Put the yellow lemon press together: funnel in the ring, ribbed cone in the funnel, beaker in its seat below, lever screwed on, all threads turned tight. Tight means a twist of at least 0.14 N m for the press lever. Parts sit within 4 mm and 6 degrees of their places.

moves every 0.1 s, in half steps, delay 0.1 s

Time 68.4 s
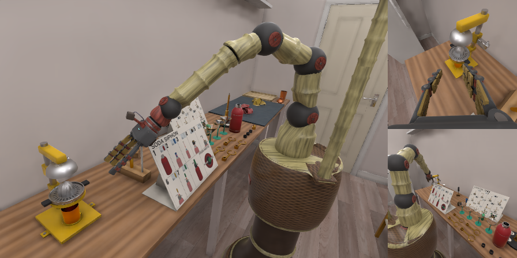C523 R440598405437570466453500588058e567486452

R512446601505484491500
R511450604505486491500
R512456608507486491500
R514460607507486491500
R519464607508484488500
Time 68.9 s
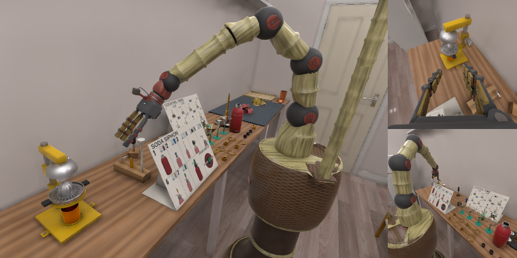C523 R443586430447576462442499581058e570477464

R521466608510484487500
R526468608512482486500
R528468610512480486500
R532472608514478486500
R532476604516480487500
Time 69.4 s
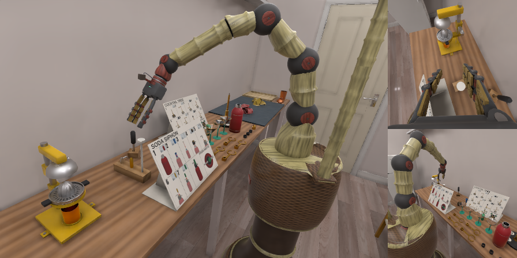C523 R449578457462584462429500571058e570474475

R531480591516482487500
R528482577512484488500
R520490554510486492500
R512492534507492495500
R507494517
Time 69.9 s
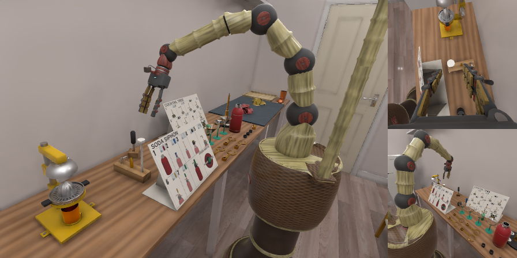C523 R455575476474591466420500560058e569474480

hold
hold
hold
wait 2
R502498499500498500500
hold
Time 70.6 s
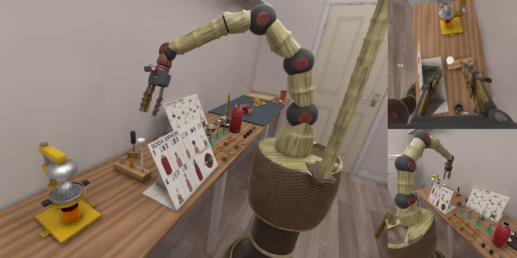C523 R455575477476591467420500559058e569474480

hold
hold
hold
B502505498
B505513494
B508523489
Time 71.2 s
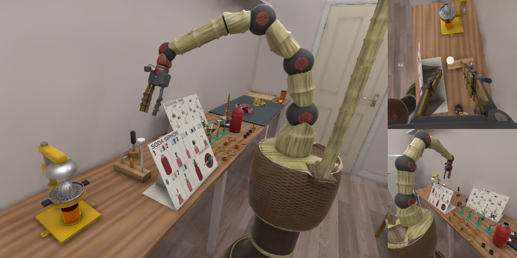C523 R455575477475591467420500560058e568474478

B511532484
B515541480
B518549476
B521556473
B522561471
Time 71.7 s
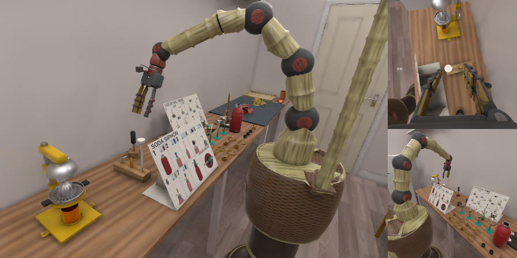C523 R445575469473591469424500565058e559474462

B524564469
B525567467
B526568467
B525567467
B525565468
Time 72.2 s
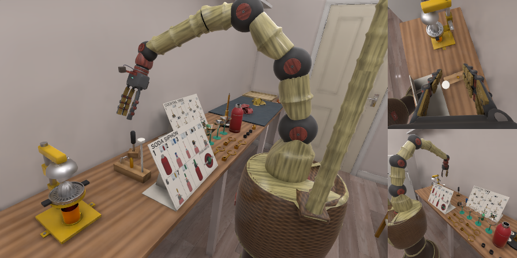C523 R430575458470591472432500574058e542474439

B523562470
B521558473
B519551475
B516544478
B513535483
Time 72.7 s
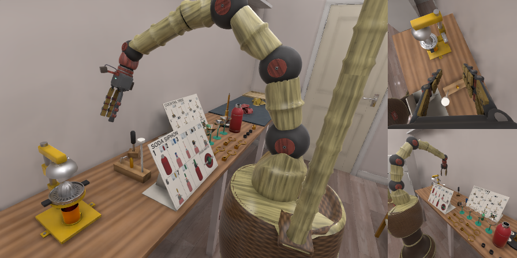C523 R417575451468591475439500579058e529474424

B510527487
B506517492
hold
hold
hold
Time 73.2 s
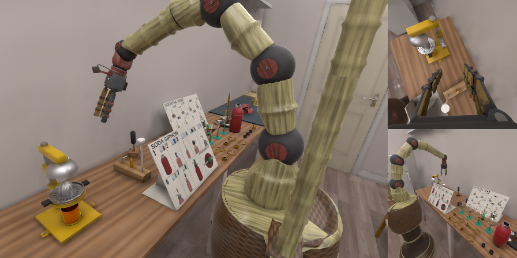C523 R412575449467591476442500581058e522474417

hold
hold
R500502506502498499500
R507508521503494497500
R511518543504488494500
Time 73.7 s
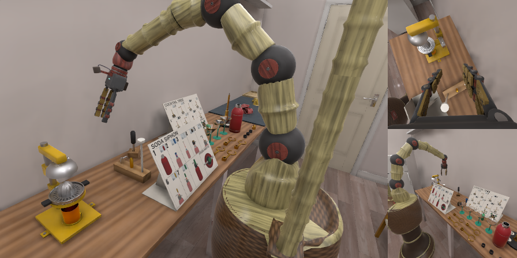C523 R413576451468592477440500580058e520475418

R513528562507482491500
R513540579509478490500
R514544590511476489500
R516548591512474488500
R517544593515474489500
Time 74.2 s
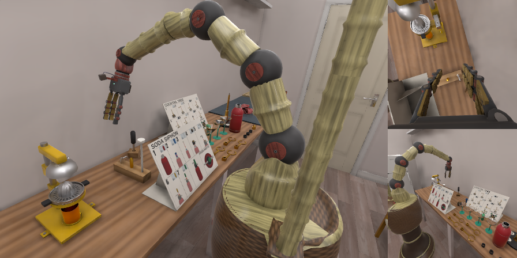C523 R415586472481596479426500567058e511486430

R516546591515474489500
R516546591515474489500
R514546592516474491500
R514546592517474493500
R514544590517474493500
